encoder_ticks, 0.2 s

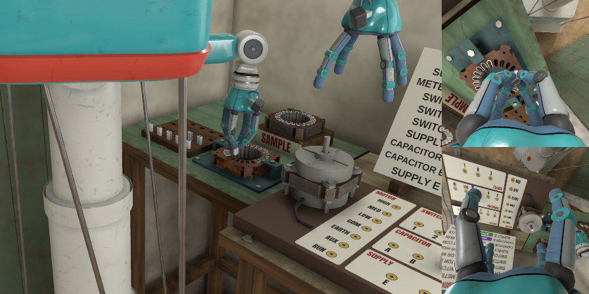R joints 82 22 -80 88 84 -82 -8, 419 -6 322, 0 0 -100, 0 100 0, 126, tips 0 -73 123, 72 0 123, 0 72 123, -72 0 123. L joints 4 18 -6 92 24 -98 54, 341 323 82, -9 -9 -99, -69 -71 13, 10, tips 0 12 123, 8 0 123, 0 -11 123, -9 0 123. Torso joints 681. Base. Camera -24 -689 534, 28 87 -40, 96 -28 6
2981,2293,1141,3048,3004,1112,1960,126,0,-73,123,72,0,123,0,72,123,-72,0,123,2092,2250,1976,3093,2323,935,2667,10,0,12,123,8,0,123,0,-11,123,-9,0,123,681,0,0,2048

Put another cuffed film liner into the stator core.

2981,2294,1141,3048,3004,1112,1960,126,0,-73,123,72,0,123,0,72,123,-72,0,123,2096,2246,1971,3080,2323,947,2658,0,0,9,122,4,0,121,0,-6,121,-4,0,121,681,0,0,2048
